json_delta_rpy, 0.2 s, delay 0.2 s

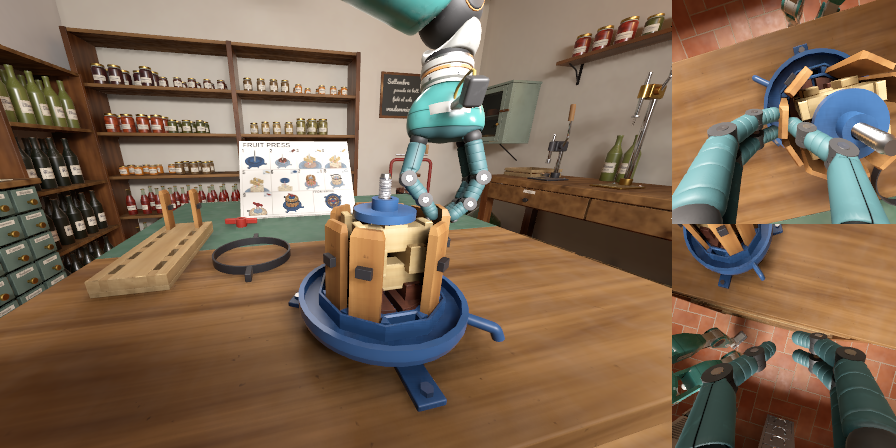R 440 -217 203, 21 34 -92, 82 -58 -3, 17, tips 0 -18 146, 12 17 147, -12 17 147. L 531 41 166, -19 -8 -98, -32 95 -1, 5, tips 0 10 145, 12 -12 146, -12 -11 146. Base. Head 24 17. Camera 193 38 242, 87 39 -30, 41 -91 0

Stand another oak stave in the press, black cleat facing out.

{"left": {"position": {"x": -0.3, "y": -0.8, "z": -1.4}, "rotation": {"roll": 0.6, "pitch": 0.0, "yaw": 0.0}, "grip": 0.00}}
